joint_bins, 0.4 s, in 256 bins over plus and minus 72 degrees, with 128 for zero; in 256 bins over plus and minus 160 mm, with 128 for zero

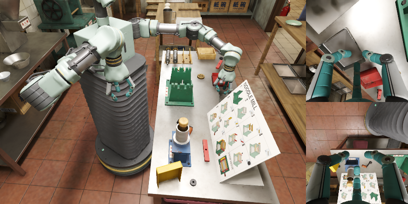R joints 112 55 -75 120 -119 145 104, 362 -268 342, 0 0 -100, 0 100 0, 44, tips 0 -30 147, 26 15 147, -26 15 147. L joints 94 29 -110 52 -104 93 -158, 645 293 100, 0 0 -100, -88 -48 -1, 32, tips 0 24 147, 21 -12 146, -21 -12 146. Torso joints 368. Base. Camera 824 -664 853, -43 58 -69, 82 58 -3

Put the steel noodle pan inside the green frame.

128 128 128 128 128 128 128 79 128 128 128 128 128 128 128 128 128 119 126 129 123 128 121 129 58 128 128 128 128 128 128 128 128 128 128 128 128 128
